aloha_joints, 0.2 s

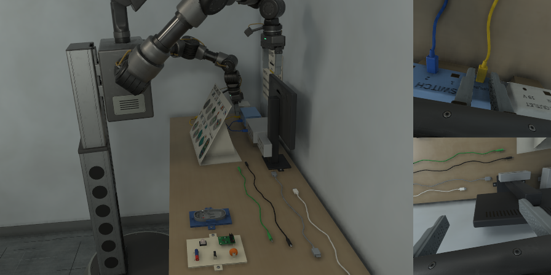R joints 139 19 -135 79 -77 49 136, 567 -283 454, 0 0 -100, 0 100 0, 110. L joints 88 36 -115 64 -59 7 113, 634 400 65, 11 -1 -99, 14 99 0, 23. Torso joints 728. Base. Camera 37 -1633 755, 19 91 -37, 98 -22 -4
[1.536, 0.635, -2.009, 1.120, -1.035, 0.122, 1.976, 0.21, 2.428, 0.339, -2.356, 1.379, -1.351, 0.855, 2.378, 1.00, 0.728, 0.000, 0.000, 0.000]

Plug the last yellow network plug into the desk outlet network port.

[1.577, 0.654, -1.995, 1.161, -1.075, 0.118, 1.987, 0.21, 2.427, 0.338, -2.358, 1.376, -1.351, 0.856, 2.376, 1.00, 0.728, 0.000, 0.000, -0.001]
